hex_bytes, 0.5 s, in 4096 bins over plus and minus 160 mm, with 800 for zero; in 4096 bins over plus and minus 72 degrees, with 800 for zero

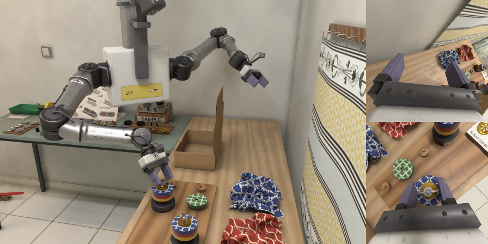R -81 575 962, 46 75 -47, -72 0 -70, 47. L 372 324 1429, 54 55 -64, -66 -20 -73, 94. Base. Camera 706, 0 34 94, 100 1 0

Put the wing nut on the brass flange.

7F7800809800800800655800800800800800800000800800800
